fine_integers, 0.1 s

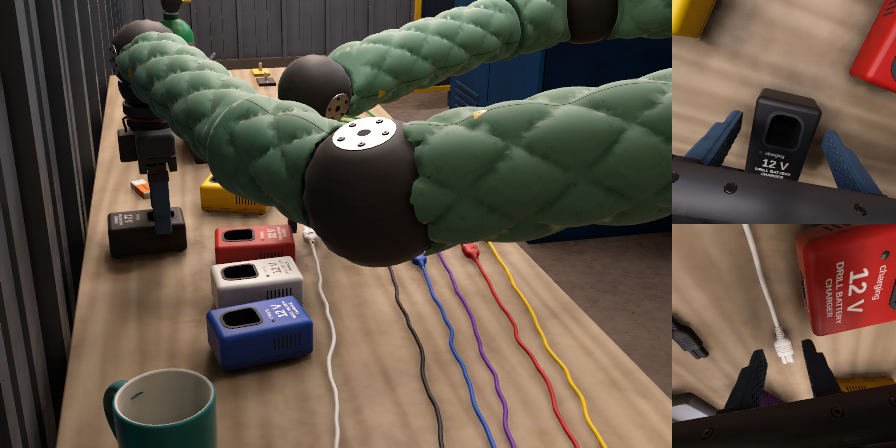R 835 186 33, 22 -26 -94, 76 65 0, 38. L 999 302 51, 0 -1 -100, -74 67 0, 84. Camera 231 1052 479, 50 -77 -39, -84 -54 0
83496,18649,3287,11777,25608,-2073,3788,99885,30152,5078,12684,-28708,77,8400

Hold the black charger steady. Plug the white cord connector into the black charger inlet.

83823,18275,1955,11773,25593,-2045,3788,99855,30132,3559,12682,-28717,84,8400
